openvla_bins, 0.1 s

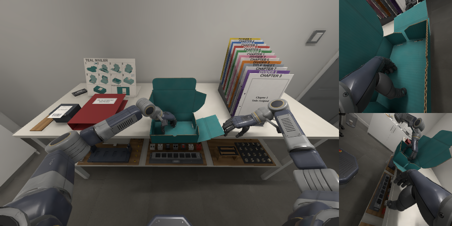R 345 121 627, -17 73 66, -98 -18 -6, 56, tips 15 11 125, 21 82 126, 4 83 125, -12 83 121, -28 85 109. L -5 92 675, 1 76 65, -79 41 -46, 60, tips 22 -7 124, 21 -83 125, 4 -81 125, -12 -85 121, -28 -87 109. Base. Head 0 41. Camera 1330, 0 -75 -66

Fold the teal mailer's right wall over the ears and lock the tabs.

119 121 122 130 122 135 149 128 128 128 128 128 128 128 128 128 128 128 128 128 128 128 128 128 128 128 128 128 157 128 128 128 128 128 128 128 128 128 128 128 128 128 128 128 128 128 128 128 128
